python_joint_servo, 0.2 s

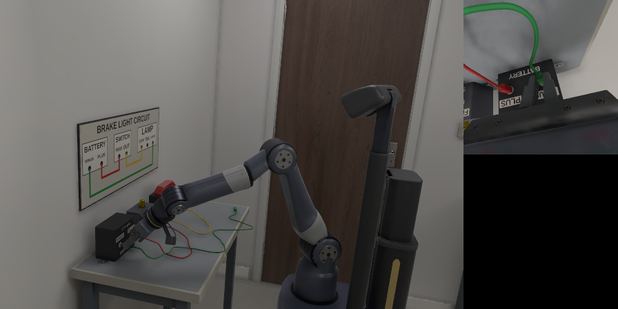R joints -29 35 73 -33 38 49, 641 243 904, 67 -1 -74, 0 100 -1, 12. Torso joints 332. Base. Camera 101 1249 1461, 22 -95 -22, -97 -24 7
arm.servo_j([-0.514, 0.612, 1.273, -0.570, 0.671, 0.861])
arm.gripper.move(0.012)
torso.move(0.332)
base.move(0.000, 0.000, 0.000)

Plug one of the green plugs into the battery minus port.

arm.servo_j([-0.506, 0.628, 1.251, -0.562, 0.669, 0.847])
arm.gripper.move(0.000)
